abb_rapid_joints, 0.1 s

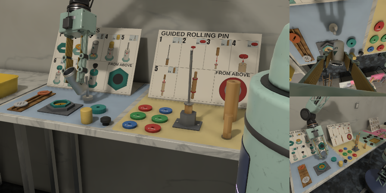R joints 36 59 79 18 62 -123, 752 -411 122, -9 40 -91, -96 21 19, 51. Torso joints 228. Base. Camera 157 519 419, 30 -89 -33, -95 -32 0
MoveAbsJ [36.1,59.4,78.6,18.1,62.0,-122.8], vmax, fine, tool0;
g_MoveTo 50.7;
Set_torso [227.8];
Set_base [0.0,0.0,0.0];

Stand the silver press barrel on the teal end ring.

MoveAbsJ [37.6,65.8,67.2,25.3,78.0,-137.4], vmax, fine, tool0;
g_MoveTo 41.4;
Set_base [0.1,0.0,0.0];
